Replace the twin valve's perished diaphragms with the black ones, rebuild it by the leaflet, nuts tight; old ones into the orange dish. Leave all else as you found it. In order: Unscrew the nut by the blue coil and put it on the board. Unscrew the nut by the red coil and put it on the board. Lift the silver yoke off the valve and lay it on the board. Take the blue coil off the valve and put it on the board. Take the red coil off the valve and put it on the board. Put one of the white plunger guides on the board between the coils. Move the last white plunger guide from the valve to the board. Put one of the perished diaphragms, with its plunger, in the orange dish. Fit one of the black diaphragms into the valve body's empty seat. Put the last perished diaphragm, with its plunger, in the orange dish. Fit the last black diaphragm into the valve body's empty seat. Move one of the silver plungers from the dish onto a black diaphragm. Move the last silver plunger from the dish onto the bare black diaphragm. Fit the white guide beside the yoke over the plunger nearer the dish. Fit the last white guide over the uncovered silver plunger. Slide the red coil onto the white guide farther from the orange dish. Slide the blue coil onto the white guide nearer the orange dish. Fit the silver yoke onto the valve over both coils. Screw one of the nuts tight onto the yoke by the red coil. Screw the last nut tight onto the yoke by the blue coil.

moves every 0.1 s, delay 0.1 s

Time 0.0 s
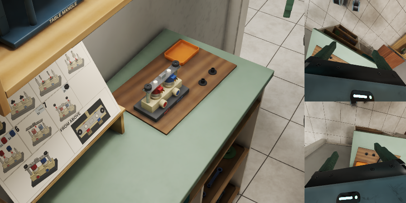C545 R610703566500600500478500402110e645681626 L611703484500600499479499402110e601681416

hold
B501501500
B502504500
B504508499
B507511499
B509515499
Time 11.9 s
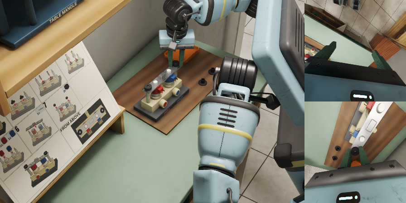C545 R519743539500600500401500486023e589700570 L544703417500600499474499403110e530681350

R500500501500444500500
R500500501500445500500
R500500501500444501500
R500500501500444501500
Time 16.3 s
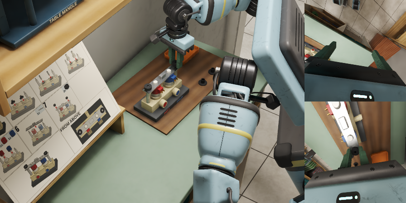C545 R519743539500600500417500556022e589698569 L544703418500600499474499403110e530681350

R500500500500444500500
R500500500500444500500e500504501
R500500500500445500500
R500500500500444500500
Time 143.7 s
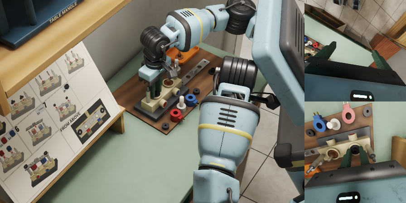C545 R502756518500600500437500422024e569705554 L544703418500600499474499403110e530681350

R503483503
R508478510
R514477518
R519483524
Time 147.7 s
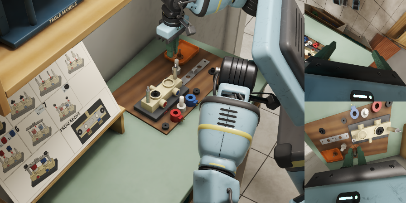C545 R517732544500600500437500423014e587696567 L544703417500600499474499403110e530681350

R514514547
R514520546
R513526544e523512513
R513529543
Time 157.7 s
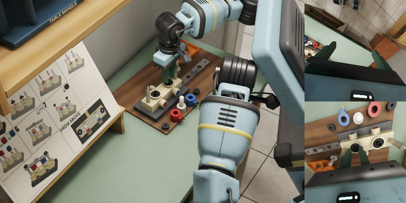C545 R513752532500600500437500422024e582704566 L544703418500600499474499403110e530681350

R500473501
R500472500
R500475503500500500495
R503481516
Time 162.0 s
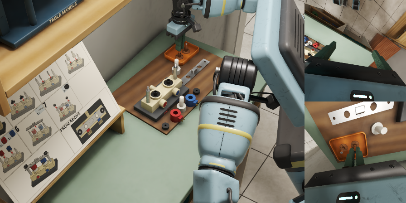C545 R526760583500600500437500423007e602710578 L544703418500600499474499403110e530682351

R489472467
R485476456
R483482451
R482485449e475488485
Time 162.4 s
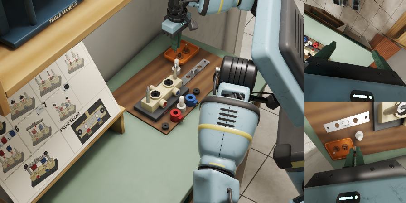C545 R520749568500600500437500423007e597705575 L544703418500600499474499403110e530682351

R482489448e475487483
R482491448
R482494447
R482495448
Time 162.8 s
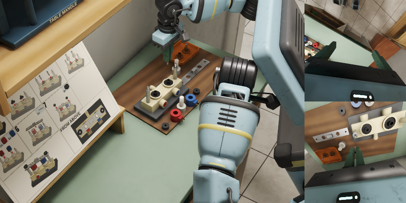C545 R511744542500600501437501423007e583700565 L544703418500600499474499403110e530681350

R483498449
R483501451
R486505460
R490508471
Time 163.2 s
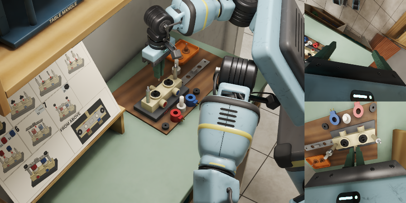C545 R504744524500600500437501423007e574699557 L544703418500600499474499403110e530681351

R495509486
R498509496e498500498
R500507500
R500503500
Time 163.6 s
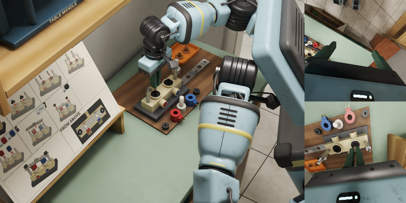C545 R502747518500600500437501423007e569700553 L544703418500600499474499403110e530681350

hold
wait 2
R500501500
R500502500
R500503501
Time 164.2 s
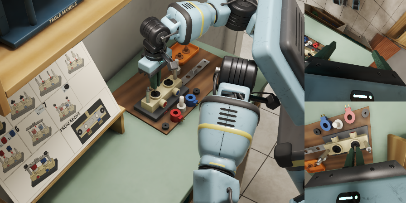C545 R502748518500600500437500423007e570700553 L544703418500600499474499403110e530681350

R500504501
R500505500
R500505499
R500506500
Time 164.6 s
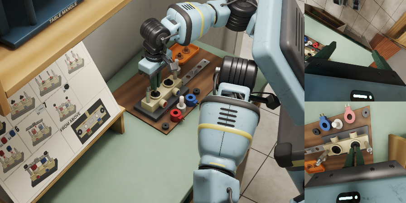C545 R502749518500600500437500423007e570701553 L544703418500600499474499403110e530681350

R500506500
R500506500
R500505500
hold
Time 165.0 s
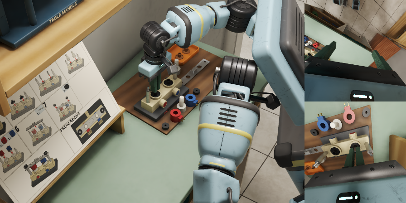C545 R502752518500600500437500423007e569702554 L544703418500600499474499403110e530681350

hold
R500501500500500500512
hold
hold
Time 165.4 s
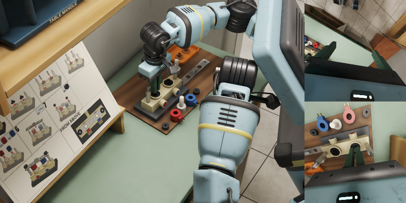C545 R502753518500600500437500423014e569702554 L544703418500600499474499403110e530681350

hold
R500498500
R500492500
R501484503
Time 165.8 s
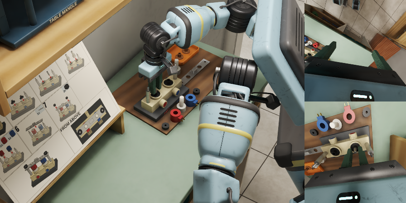C545 R502752518500600500437500423019e569702554 L544703418500600499474499403110e530681350

R504475509
R507472518
R512474530
R516481541
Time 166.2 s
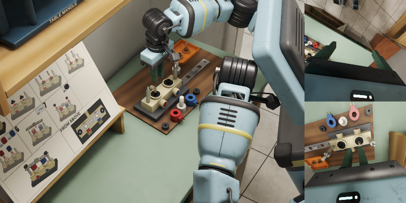C545 R504742524500600500437500423019e572699555 L544703417500600499474499403110e530681350

R518489547
R519497548
R519503547e526503521
R519507547e527505520
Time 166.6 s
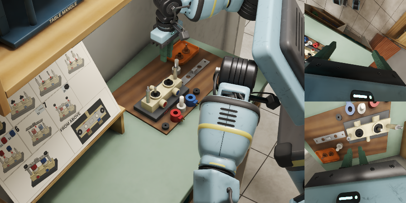C545 R512738544500600500437500423019e583698565 L544703418500600499474499403110e530681350

R519510547e525507518
R519513547e526508517
R518515546
R518517545
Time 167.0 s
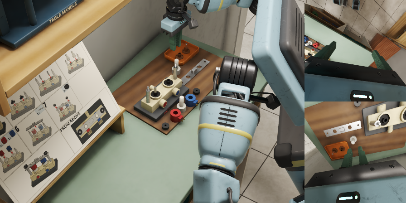C545 R521743564500600500437500423019e594701573 L544703418500600499474499403110e530681350

R517519544
R517521544
R516522540
R514523534
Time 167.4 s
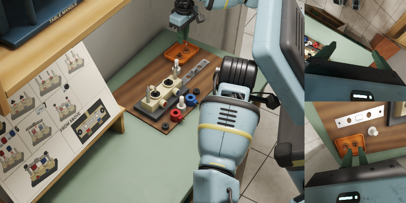C545 R529751583500600500437500423019e604706578 L544703418500600499474499403110e530681350

R510521524
R505518515
R502513506
R500508501
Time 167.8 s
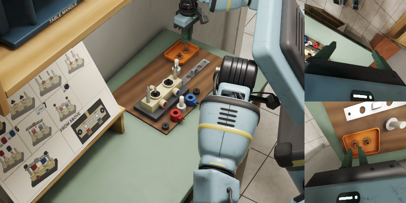C545 R533760593501600500437500423019e608710580 L544703418500600499474499403110e530681350

R500503500
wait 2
R500501499
R500502499
R500506499
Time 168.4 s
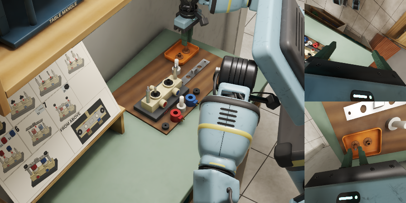C545 R533761592500600500437500423019e608711580 L544703418500600499474499403110e530681350

R500509500
R500509500
R500506500
R500503500
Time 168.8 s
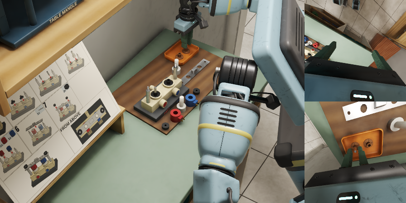C545 R533765592501600500437500423019e608712580 L544703418500600499474499403110e530681350

hold
hold
R500500500500500500488
hold
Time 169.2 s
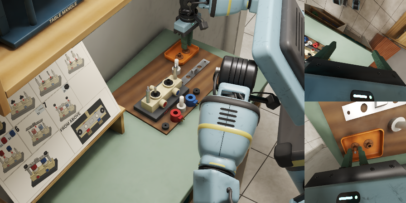C545 R533765592500600500437500423019e608712580 L544703418500600499474499403110e530681350

hold
hold
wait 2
R500497500
R500494500
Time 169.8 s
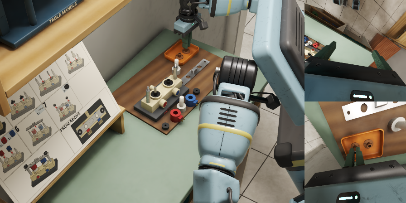C545 R533765592501600500437500423007e608712580 L544703418500600499474499403110e530681350

R499490500
R499485499e498491499 Le500501500
R498476494
R496468486
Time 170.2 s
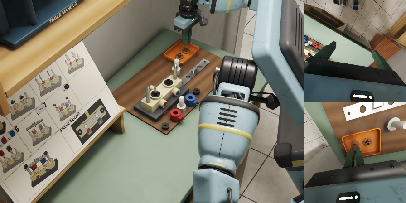C545 R533760592500600500437500423007e608710580 L544703418500600499474499403110e530681350

R492465475
R490465466
R488468461
R487471458
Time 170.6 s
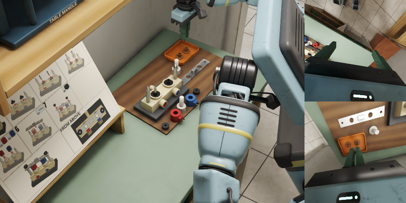C545 R529745580500600500437500423007e605705578 L544703418500600499474499403110e530681350

R486474456
R486477454e479484487
R485481452e478483485
R485486451
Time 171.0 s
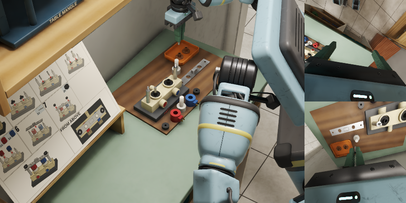C545 R522734561500600500437500423007e597699574 L544703418500600499474499403110e530681350

R485494451
R486503452
R487516457
R489527465
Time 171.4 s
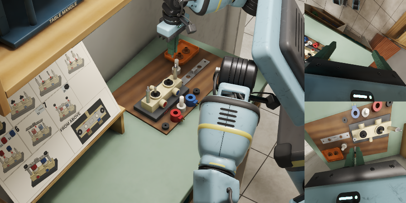C545 R516733540500600500437500423007e586696567 L544703418500600499474499403110e530681350

R494532479
R498529491
R500520498
R500512500
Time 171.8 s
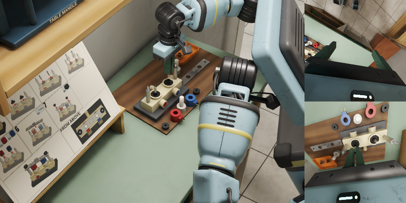C545 R513745532500600500437501423007e581700565 L544703418500600499474499403110e530681350

R500506500
R500504500
Re501497500
hold
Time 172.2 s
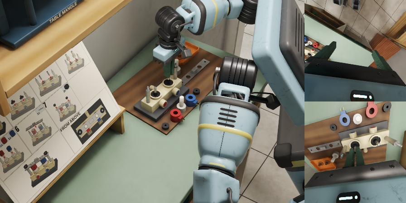C545 R513748532500600500437500423007e582702565 L544703418500600499474499403110e530681350

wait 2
R500500500
R500501500
R500502500
R500504500
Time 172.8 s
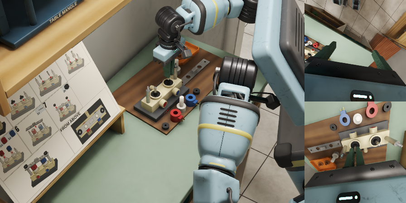C545 R513748532500600500437500423007e582701565 L544703418500600499474499403110e530681350

R500505500
R500506500
R500507500
R500500500
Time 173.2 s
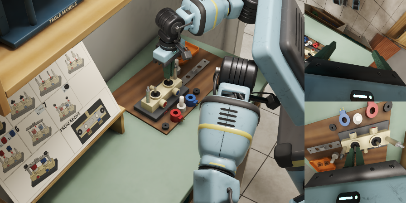C545 R513749532500600500437500423007e582702565 L544703417500600499474499403110e530681350

hold
hold
hold
hold
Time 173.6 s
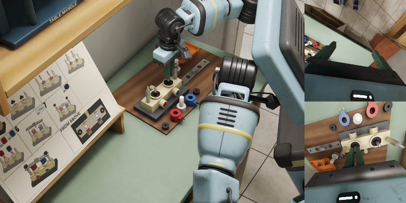C545 R513749532500600500437500423007e582702565 L544703418500600499474499403110e530681350

hold
hold
R500499501
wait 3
R500501501
R500503500
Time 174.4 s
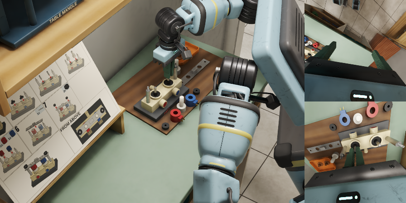C545 R513749532500600500437500423007e582702565 L544703418500600499474499403110e530681350

R500505500
R500506500
R500506500
R500505500
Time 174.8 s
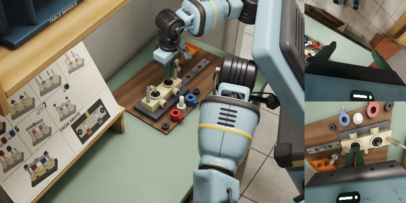C545 R513751532500600500437500423007e582703565 L544703418500600499474499403110e530681350

R500504500
hold
hold
R501501500500500499512
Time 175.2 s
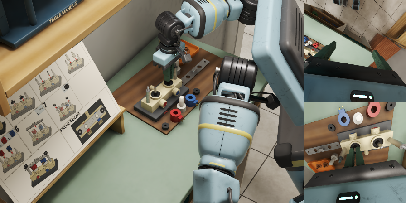C545 R513753532500600500437500423007e582704566 L544703418500600499474499403110e530681350

hold
R500500500
hold
hold
